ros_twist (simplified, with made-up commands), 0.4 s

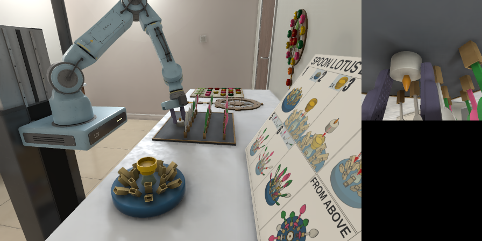R 487 131 33, 25 -24 -94, 70 72 0, 35. Camera 663 -674 315, -21 92 -33, 98 21 -4

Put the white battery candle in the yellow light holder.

twist: {linear: {x: 0.006, y: -0.108, z: 0.068}, angular: {x: 0.00, y: 0.00, z: 0.07}}
gripper: {position: 0.032}
